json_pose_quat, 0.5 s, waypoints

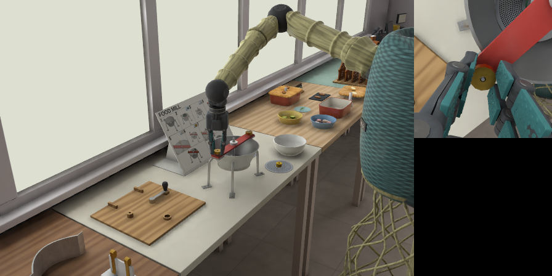R 673 -229 198, 0 0 -100, -100 7 0, 25. Base. Camera 590 1313 916, 7 -91 -40, -100 -7 -2
{"arm": {"position": [0.673, -0.229, 0.198], "rotation": [0.000, 0.682, -0.731, 0.000], "gripper": 0.025}, "base": [0.000, 0.000, 0.000]}

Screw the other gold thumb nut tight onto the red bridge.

{"arm": {"position": [0.674, -0.229, 0.198], "rotation": [0.000, 0.608, -0.794, 0.000], "gripper": 0.035}}
